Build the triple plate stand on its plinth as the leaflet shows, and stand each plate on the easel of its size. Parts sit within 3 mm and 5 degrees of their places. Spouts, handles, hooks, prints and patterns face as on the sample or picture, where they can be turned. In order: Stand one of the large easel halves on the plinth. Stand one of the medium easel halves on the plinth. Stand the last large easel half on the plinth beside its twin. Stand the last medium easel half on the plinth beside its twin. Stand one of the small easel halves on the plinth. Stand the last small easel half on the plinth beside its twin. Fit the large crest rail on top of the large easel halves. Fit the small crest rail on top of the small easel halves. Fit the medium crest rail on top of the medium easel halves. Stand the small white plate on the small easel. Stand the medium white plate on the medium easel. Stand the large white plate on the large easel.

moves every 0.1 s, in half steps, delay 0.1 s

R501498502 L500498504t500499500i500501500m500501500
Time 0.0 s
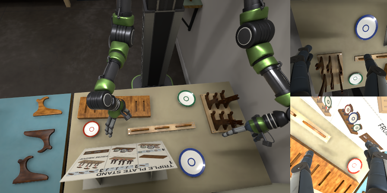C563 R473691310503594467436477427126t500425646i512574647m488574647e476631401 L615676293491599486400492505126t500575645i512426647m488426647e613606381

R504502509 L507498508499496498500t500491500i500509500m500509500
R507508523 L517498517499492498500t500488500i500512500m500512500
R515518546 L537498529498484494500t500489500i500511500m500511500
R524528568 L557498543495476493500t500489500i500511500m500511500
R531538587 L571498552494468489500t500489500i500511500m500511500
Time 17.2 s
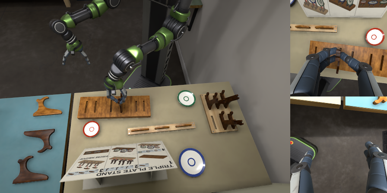C563 R395701414482594472404477482126t500425646i512574647m488574647e451636485 L470683339514592465401511491003t500510644i512490646m488490646e541635422

L503484501
hold
hold
hold
hold
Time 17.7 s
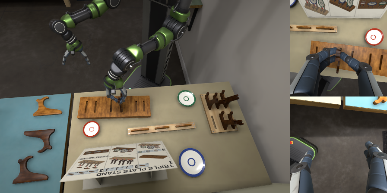C563 R395701414482594472404477482126t500425646i512574647m488574647e451636485 L471681339514593465401511491003t500510644i512490646m488490646e541635422

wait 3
L501500502
L501504502
L501506502
L503508501
L503508501
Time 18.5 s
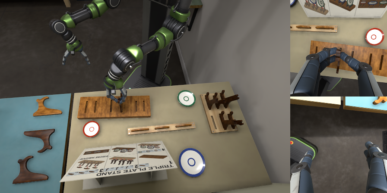C563 R395701414482594472404477482126t500425646i512574647m488574647e451636485 L471682339514593465401512491003t500510644i512490646m488490646e541635422

L503508501
L501508502
L501506504
hold
hold
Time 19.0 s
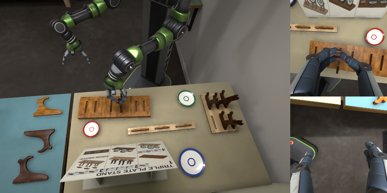C563 R395701414482594472404477482126t500425646i512574647m488574647e451636485 L470683339514592465401511491003t500510644i512490646m488490646e541635422

L503506503
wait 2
L503510503503500501500
L503516503505498502500
L504524505
L507532506
L507536506
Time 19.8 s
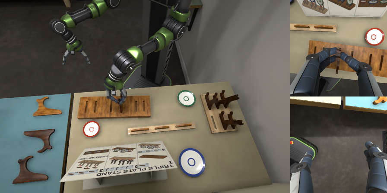C563 R395701414482594472404477482126t500425646i512574647m488574647e451636485 L470684338513593465401510491003t500510644i512490646m488490646e541635421

L507538508504500499500t500471482i500523488m500523488
L508538510
L508534510
L504510505
L506506504
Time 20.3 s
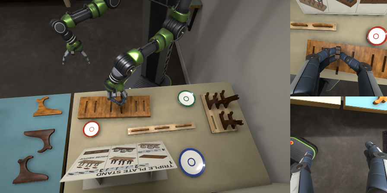C563 R395701414482594472404477482126t500425646i512574647m488574647e451636485 L470688338513593466401510491003t500509643i512489646m488489646e541635421

L505504502
hold
hold
hold
L503512514
L502520523
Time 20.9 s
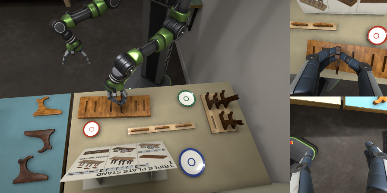C563 R395701414482594472404477482126t500425646i512574647m488574647e451636485 L471687339513593467401511491003t500509644i512489646m488489646e541635421

L504528526
L505534524
L505538519
L506538517
L507530512
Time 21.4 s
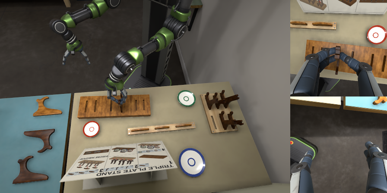C563 R395701414482594472404477482126t500425646i512574647m488574647e451636485 L470688340512593465401510491002t500508643i512488646m488488646e541635423

L507522508t500475485
L508518505
hold
hold
hold
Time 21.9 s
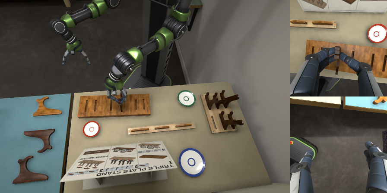C563 R395701414482594472404477482126t500425646i512574647m488574647e451636485 L470688341513593466401510491002t500508642i512488646m488488646e541635423

hold
hold
hold
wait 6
L504522511
L502524523
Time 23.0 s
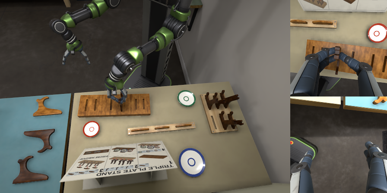C563 R395701414482594472404477482126t500425646i512574647m488574647e451636485 L470688342513593466401510491002t500507642i512488646m488488646e541635423

L503532525
L507542523
L510546520
L510548515
L506526504
